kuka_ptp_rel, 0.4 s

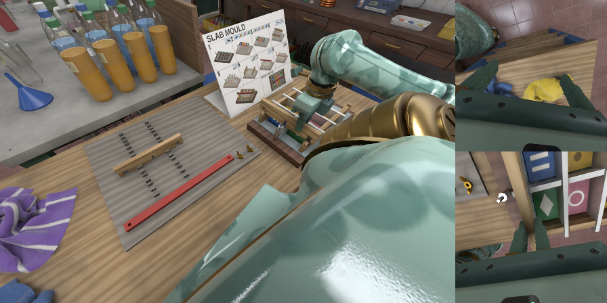R joints 126 127 -109 136 128 -130 66, 217 -481 934, -1 0 -100, -13 -99 0, 13. L joints 82 128 -72 117 135 -107 -10, 204 578 1012, 1 0 -100, 58 82 1, 110. Torso joints 284. Base. Head -48 54. Camera 137 -54 1310, 39 -44 -81, -74 -67 0

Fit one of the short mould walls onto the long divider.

R: PTP_REL {A1 4.79, A2 2.83, A3 -8.24, A4 -0.76, A5 -7.20, A6 1.29, A7 -2.95}
R: GRIP(0.4)
